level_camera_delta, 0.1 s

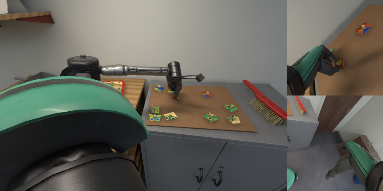R 397 154 -206, 0 100 -1, 87 0 50, 96, tips 15 -12 123, 21 106 124, 4 106 125, -13 107 122, -28 104 102. L 153 422 545, -1 100 1, -31 0 -95, 8, tips 15 -30 124, 15 -61 126, 6 -43 74, -10 -40 66, -22 -39 59. Base. Head 60 35. Camera 1359, -4 60 80, 100 7 0

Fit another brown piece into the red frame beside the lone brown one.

R500500500t500500500i500500500r500500500 L499505499500500500494t500496500i501505499m500500500r500500500l500500499 B500500500 E500500
